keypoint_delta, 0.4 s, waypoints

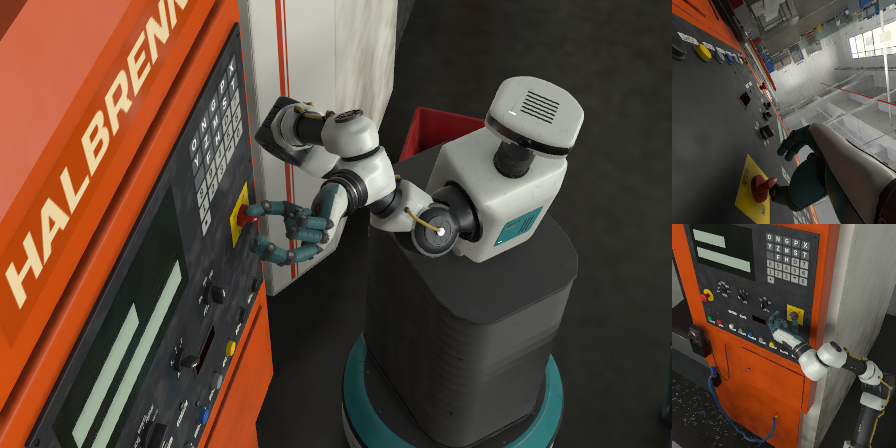R -108 1220 924, -87 -44 -23, 22 7 -97, 39, tips 13 19 124, 24 74 125, 6 74 125, -9 40 66, -21 39 59. Camera 2704, 0 79 61, 100 0 0

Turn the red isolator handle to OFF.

R507502500506490494505486506t504507499i500500500r500500500l500500500
